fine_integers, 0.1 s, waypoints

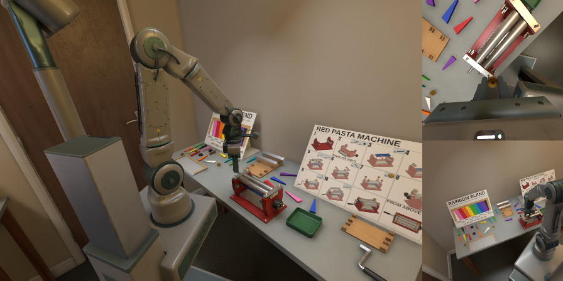R 296 -177 945, -1 -1 -100, -96 -29 1, 23. Base. Camera -367 -414 1371, 82 42 -38, 40 -91 -13
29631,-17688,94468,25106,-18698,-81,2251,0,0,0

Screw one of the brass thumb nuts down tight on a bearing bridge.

30478,-16586,93079,25685,-18077,-71,0,-78,1,-5
